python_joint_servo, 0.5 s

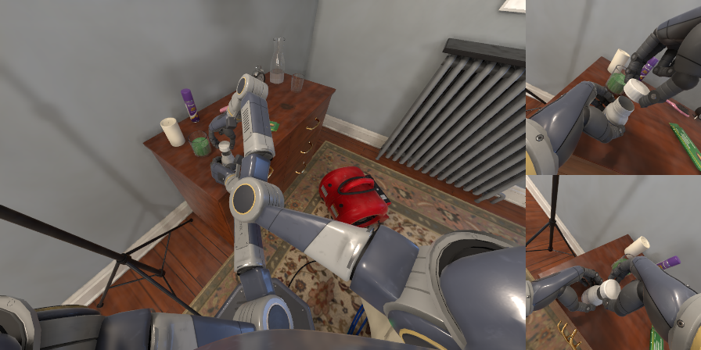R joints -38 74 51 51 -17 -91 -63, 607 69 137, 0 -1 -100, 37 93 0, 35, tips 15 21 124, 24 71 125, 6 72 125, -11 42 56, -22 42 51. L joints -84 46 89 83 -105 -28 138, 603 69 58, 89 -23 -40, -26 -97 -2, 45, tips 16 -17 124, 21 -77 125, 4 -77 125, -12 -74 122, -27 -73 110. Torso joints 487. Camera 107 -9 577, 61 -8 -79, -13 -99 0
right.servo_j([-0.668, 1.286, 0.893, 0.887, -0.304, -1.594, -1.107])
right.gripper.move(0.035)
right.move_thumb(0.015, 0.021, 0.124)
right.move_index(0.024, 0.071, 0.125)
right.move_middle(0.006, 0.072, 0.125)
right.move_ring(-0.011, 0.042, 0.056)
right.move_little(-0.022, 0.042, 0.051)
left.servo_j([-1.462, 0.803, 1.549, 1.440, -1.836, -0.485, 2.407])
left.gripper.move(0.045)
left.move_thumb(0.016, -0.017, 0.124)
left.move_index(0.021, -0.077, 0.125)
left.move_middle(0.004, -0.077, 0.125)
left.move_ring(-0.012, -0.074, 0.122)
left.move_little(-0.027, -0.073, 0.110)
torso.move(0.487)

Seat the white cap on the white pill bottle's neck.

right.servo_j([-0.397, 1.482, 0.836, 0.278, -0.194, -1.652, -1.513])
right.gripper.move(0.021)
right.move_thumb(0.018, 0.054, 0.114)
right.move_index(0.022, 0.054, 0.121)
right.move_middle(0.006, 0.057, 0.120)
right.move_ring(-0.011, 0.043, 0.056)
right.move_little(-0.021, 0.041, 0.052)
left.servo_j([-1.462, 0.803, 1.551, 1.439, -1.835, -0.486, 2.407])
left.gripper.move(0.030)
left.move_thumb(0.015, -0.049, 0.115)
left.move_index(0.020, -0.058, 0.121)
left.move_middle(0.004, -0.067, 0.123)
left.move_ring(-0.012, -0.069, 0.121)
